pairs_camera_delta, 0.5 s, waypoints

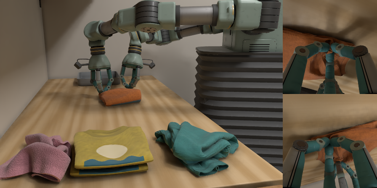R -54 -30 1163, -15 99 -7, -27 -11 -96, 0, tips 0 -9 143, 6 5 143, -4 0 141. L -163 -15 1103, 9 98 15, -85 0 53, 3, tips 0 10 144, 8 -4 144, -8 -4 143. Base. Camera 289, 0 -97 -24

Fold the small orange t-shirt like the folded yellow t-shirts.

R: position x=-7 y=+0 z=+13 rotation rx=+0.0 ry=+0.1 rz=+0.0 grip=+26 thumb thumb_x=+0 thumb_y=+23 thumb_z=-16 index index_x=-28 index_y=-17 index_z=-26 middle middle_x=+25 middle_y=-13 middle_z=-22 | L: position x=-7 y=-3 z=+15 rotation rx=+0.0 ry=+0.0 rz=-0.1 grip=-3 thumb thumb_x=+0 thumb_y=-8 thumb_z=-4 index index_x=-13 index_y=+7 index_z=-8 middle middle_x=+12 middle_y=+7 middle_z=-8 | base forward=+0 left=+0 turn_left=+0.0
